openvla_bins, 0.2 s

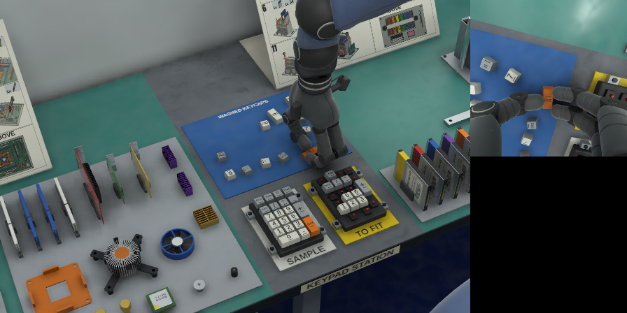R 150 -6 1541, 4 70 72, 57 58 -59, 10, tips 0 -18 158, 15 15 160, -15 15 160. Camera 1964, -3 -70 -72

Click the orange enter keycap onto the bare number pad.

128 127 126 128 128 128 0 128 128 128 128 128 128 128 128 128
